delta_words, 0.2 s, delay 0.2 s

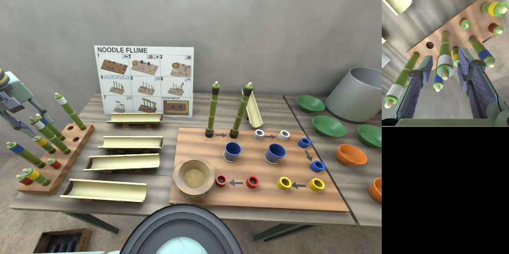R -456 335 313, -10 99 8, -61 0 -80, 41. Base. Head -8 48. Camera 518, 0 74 67, 100 0 0

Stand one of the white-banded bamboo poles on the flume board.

R down 4 tipaway 0 B500500500
